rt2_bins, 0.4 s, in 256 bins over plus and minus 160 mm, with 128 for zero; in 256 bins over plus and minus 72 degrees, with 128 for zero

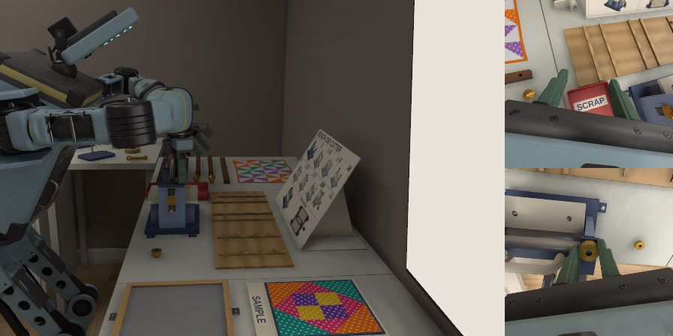R 441 -116 170, 0 0 -100, 31 -95 0, 27. L 512 242 170, 64 -31 -71, -44 -90 -1, 61. Base. Camera 490 -1409 554, 12 96 -26, 99 -12 2

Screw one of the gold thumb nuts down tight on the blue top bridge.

0 128 128 128 127 127 40 216 128 128 128 128 128 128 114 128 128 128
